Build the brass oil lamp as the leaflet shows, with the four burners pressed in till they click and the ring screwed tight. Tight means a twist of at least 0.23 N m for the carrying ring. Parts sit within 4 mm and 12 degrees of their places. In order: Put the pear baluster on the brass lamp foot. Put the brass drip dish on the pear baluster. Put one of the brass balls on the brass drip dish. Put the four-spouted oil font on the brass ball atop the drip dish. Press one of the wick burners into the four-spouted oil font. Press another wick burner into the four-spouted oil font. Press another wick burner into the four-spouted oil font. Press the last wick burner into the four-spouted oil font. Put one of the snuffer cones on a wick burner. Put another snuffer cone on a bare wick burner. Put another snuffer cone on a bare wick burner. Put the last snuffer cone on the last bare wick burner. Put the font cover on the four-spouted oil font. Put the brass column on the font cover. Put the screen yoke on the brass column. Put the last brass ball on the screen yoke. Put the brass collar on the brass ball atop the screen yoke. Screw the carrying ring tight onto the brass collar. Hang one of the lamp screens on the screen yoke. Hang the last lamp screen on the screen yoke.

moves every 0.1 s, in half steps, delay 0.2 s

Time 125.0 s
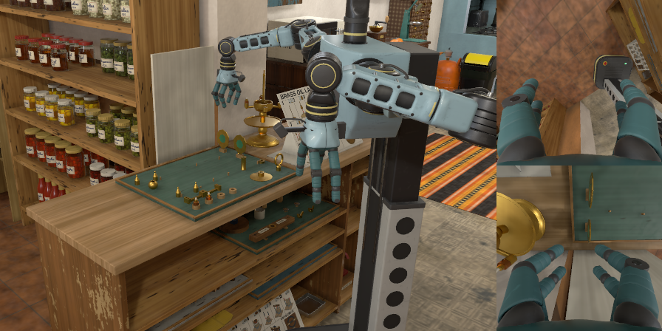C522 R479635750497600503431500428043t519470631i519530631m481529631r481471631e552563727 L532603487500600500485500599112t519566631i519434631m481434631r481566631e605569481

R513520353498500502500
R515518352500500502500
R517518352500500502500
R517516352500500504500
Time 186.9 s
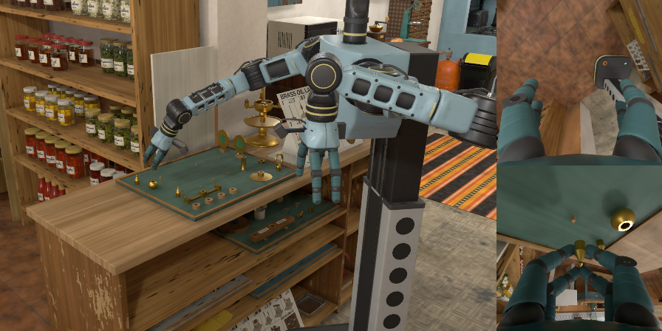C522 R415667675451586512477500403011t519488631i519515631m481507628r481495628e508595701 L532604487500600500485500599112t519566631i519434631m481434631r481566631e605569481

hold
hold
R509480513500506500500
R520460529500510500500
R538440557500518500500
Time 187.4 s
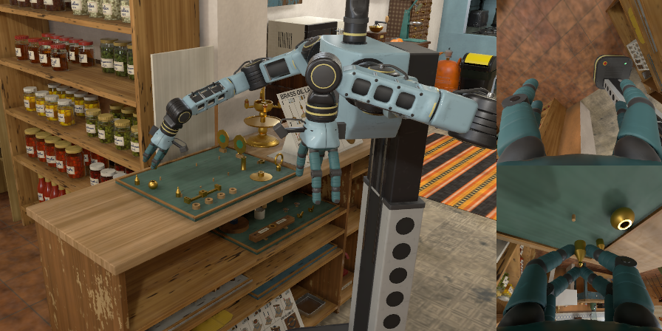C522 R415667675451586512477500403011t519488631i519515631m481507628r481495628e508595701 L532604487500600500485500599112t519566631i519434631m481434631r481566631e605569482

R554434582500522500500e545454563
R568434601500526500500
R572438613500530498500
R577444617500532498500
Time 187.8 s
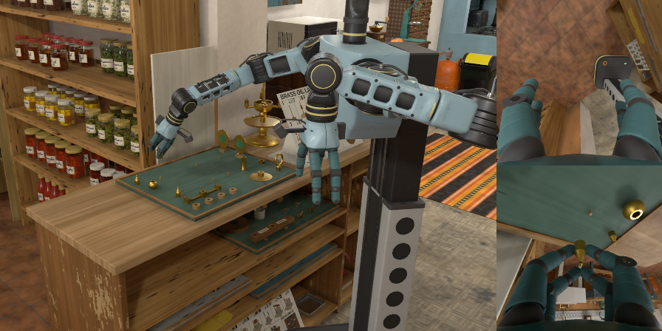C522 R423657686452586517466500406011t519488631i519515631m481507628r481495628e515589711 L532604487500600500485500599112t519566631i519434631m481434631r481566631e605569482

R577446619500536498500
R577446619500540498500
R579446619500544498500
R581446618500546498500
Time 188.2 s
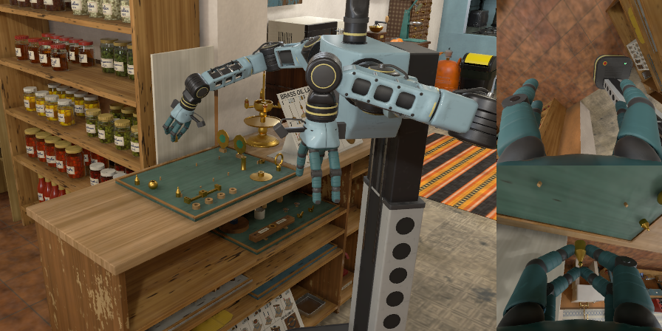C522 R435648705457586526449500414011t519488631i519515631m481507628r481495628e526580720 L532604487500600500485500599112t519566631i519434631m481434631r481566631e605569481

R583446616500548500500
R583448616500548500500
R585450616500546500500
R587454616500540498500
